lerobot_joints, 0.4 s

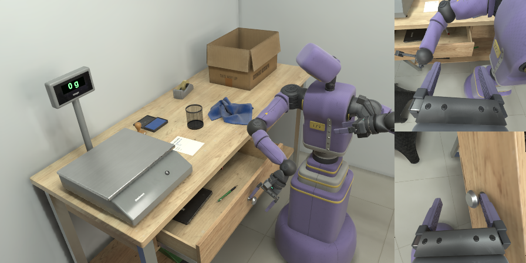R joints 89 20 -102 85 -141 87 72, 496 -106 56, 53 -39 -75, -7 -90 42, 68. L joints 47 75 -3 132 144 -69 134, 257 102 329, -5 -91 -42, -98 11 -13, 68. Torso joints 176. Camera 1407 330 1021, -67 -52 -53, -57 81 -8
{"right_j1.pos": 89.1, "right_j2.pos": 19.6, "right_j3.pos": -101.5, "right_j4.pos": 84.6, "right_j5.pos": -140.8, "right_j6.pos": 86.9, "right_j7.pos": 71.9, "right_grip.pos": 100, "left_j1.pos": 47.1, "left_j2.pos": 75.3, "left_j3.pos": -3.3, "left_j4.pos": 131.9, "left_j5.pos": 144.2, "left_j6.pos": -69.4, "left_j7.pos": 134.2, "left_grip.pos": 100, "t1.pos": 176.3}

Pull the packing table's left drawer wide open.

{"right_j1.pos": 87.3, "right_j2.pos": 7.7, "right_j3.pos": -100.2, "right_j4.pos": 77.7, "right_j5.pos": -142.5, "right_j6.pos": 84.7, "right_j7.pos": 72.6, "right_grip.pos": 100, "left_j1.pos": 46.9, "left_j2.pos": 75.3, "left_j3.pos": -3.2, "left_j4.pos": 131.6, "left_j5.pos": 144.3, "left_j6.pos": -69.5, "left_j7.pos": 134.0, "left_grip.pos": 100, "t1.pos": 176.0}
